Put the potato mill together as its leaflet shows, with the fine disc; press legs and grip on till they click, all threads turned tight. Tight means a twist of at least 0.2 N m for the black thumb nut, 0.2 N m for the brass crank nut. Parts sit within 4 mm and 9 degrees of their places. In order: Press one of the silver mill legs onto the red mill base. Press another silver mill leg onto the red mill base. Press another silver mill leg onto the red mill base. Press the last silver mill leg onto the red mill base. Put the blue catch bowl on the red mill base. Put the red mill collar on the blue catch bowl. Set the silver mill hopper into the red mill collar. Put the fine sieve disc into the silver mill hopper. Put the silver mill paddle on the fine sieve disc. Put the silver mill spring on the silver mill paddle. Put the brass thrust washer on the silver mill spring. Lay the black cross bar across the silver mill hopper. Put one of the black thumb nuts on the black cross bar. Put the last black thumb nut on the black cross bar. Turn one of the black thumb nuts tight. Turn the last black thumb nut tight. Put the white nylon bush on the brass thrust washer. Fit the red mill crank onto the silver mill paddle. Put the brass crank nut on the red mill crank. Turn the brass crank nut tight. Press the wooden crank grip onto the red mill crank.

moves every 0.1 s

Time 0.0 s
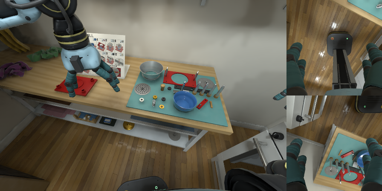C548 R624565304500600500402500483112t519434631i519566631m481566631r481434631e618520229 L463560311500600500599500517112t519566631i519434631m481434631r481566631e401517267

R499499499t500501500i500499500m500499500r500501500 L499500499
R494502507500494500500t500512500i500488500m500488500r500512500 L490503498500495500500
R487508519500486500500 L475507497499488500500
R477515536500474500500t500511500i500489500m500489500r500511500 L454513497497478499500
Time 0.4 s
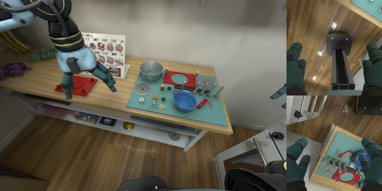C548 R622566307500600500403500476098t519443632i519557632m481557632r481443632e618520231 L460561311500600500598500522112t519566631i519434631m481434631r481566631e398518266

R467521551500464500500t500510499i500490499m500490499r500510499 L437519496496470498500
R466522553501463500500t500511500i500490500m500490500r500510500 L435520496496469498500
R471519545501468500500t500511500i500489500m500489500r500511500 L445517495497474499500
R478515535502474500500t500512500i500489500m500489500r500511500 L456512494497479500500e481511476
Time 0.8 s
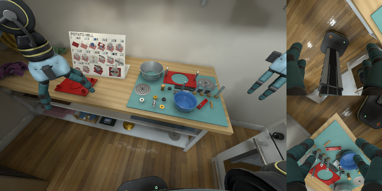C549 R611573325500600499423499437071t519457631i519545631m481545631r481455631e624529249 L438568309504600496583499556112t519566631i519434631m481434631r481566631e387525255

R482513529502478500500t500512500i500489500m500489500r500511500e503532537 L463509493498482500500
R483513528501479500500t500512500i500489500m500489500r500511500e497513533 L464509493498481499500
R480514533501476500500t500512500i500489500m500489500r500511500e488482531 L458509491498478498500
R475516539501472500500t500511500i500488500m500488500r500512500e478461535 L451510488498474498500
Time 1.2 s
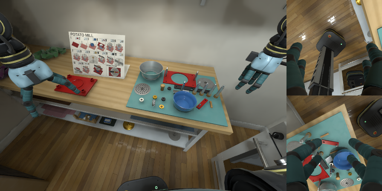C548 R605579336500600499442499418044t519472631i519532632m481532632r481468632e622534261 L424571307507600495567499574112t519566631i519434631m481434631r481566631e381529247

R470518547501467500500t500505500i500488500m500488500r500512500e470460544 L444509483498470498500
R465521554501462501500t500504500i500494500m500494500r500506500 L437507473497465497500
R462524561502457501500i500498499m500498499r500502499 L434503463497460496500
R459527565502454501500t500509498i500489497m500489497r500511497 L435497452498458495500
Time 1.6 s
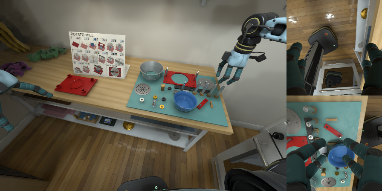C548 R594586355501600498484498401031t519478631i519524631m481524631r481476631e611522278 L404573298514599496530499595112t519566631i519434631m481434631r481566631e375538231

R460528561503457501500t500501500i500498500m500498500r500502500 L443493448498459496500
R469529546503467501500 L457490452499467497500
R480528530503478501500 L470489459499475498500
R488527519502486501500 L479489465499481498500
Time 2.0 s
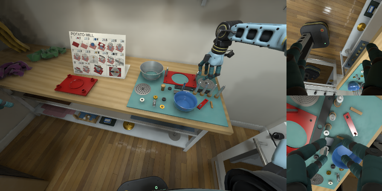C548 R584596370500600499522498402027t519478631i519522631m481522631r481478631e597525295 L389570282519598503491499600112t519566631i519434631m481434631r481566631e375550213

R491527515502489500500 L481488466499482498500
R494527511502492500500 L477485457499478498500e509500462
R496527506e493509507 L472480446499473497500e517485445
R499519501e499510505 L473478444500473498500e521480444
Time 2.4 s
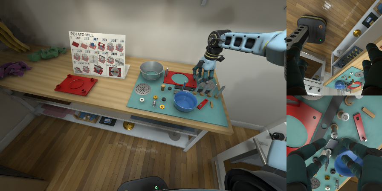C549 R582604373500600499530499405028t519478631i519522631m481522631r481478631e592530300 L382566270522597508468500595112t519566631i519434631m481434631r481566631e378552200

L479479451500477499500e520483456
R501503499 L488487469500485500500e514490473
L495493485
L498498496
